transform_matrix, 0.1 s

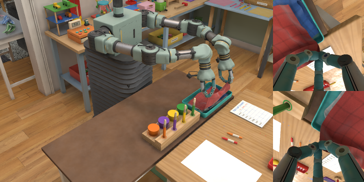R 689 -36 131, 31 -14 -94, 15 98 -10, 0, tips 0 -5 147, 8 2 147, -7 2 147. L 716 188 113, 33 3 -94, 9 99 6, 0, tips 0 6 145, 6 -3 143, -9 -4 143. Base. Camera 1139 -1188 1009, -52 62 -59, 77 63 -1
right matrix: -0.939 0.145 0.312 0.689 0.105 0.984 -0.143 -0.036 -0.328 -0.101 -0.939 0.131; gripper: 0.000; thumb: 0.000 -0.005 0.147; index: 0.008 0.002 0.147; middle: -0.007 0.002 0.147
left matrix: -0.941 0.087 0.327 0.716 0.103 0.994 0.031 0.188 -0.322 0.062 -0.945 0.113; gripper: 0.000; thumb: 0.000 0.006 0.145; index: 0.006 -0.003 0.143; middle: -0.009 -0.004 0.143
base: 0.000 0.000 0.000

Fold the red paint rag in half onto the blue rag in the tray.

right matrix: -0.953 0.140 0.269 0.678 0.107 0.985 -0.134 -0.035 -0.283 -0.099 -0.954 0.124; gripper: 0.028; thumb: 0.000 0.017 0.132; index: -0.022 -0.013 0.124; middle: 0.022 -0.013 0.124
left matrix: -0.953 0.089 0.290 0.706 0.105 0.994 0.038 0.188 -0.285 0.067 -0.956 0.106; gripper: 0.001; thumb: 0.000 -0.006 0.137; index: -0.010 0.006 0.132; middle: 0.006 0.004 0.134
